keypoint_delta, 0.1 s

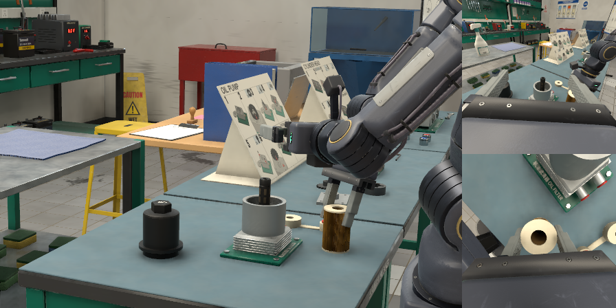R 229 444 1512, -25 95 -17, -57 0 82, 55. L 121 231 1290, -30 8 95, 95 6 30, 110. Camera 514, 1 21 98, 100 -3 0

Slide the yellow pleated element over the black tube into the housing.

R501488500495499505502499496
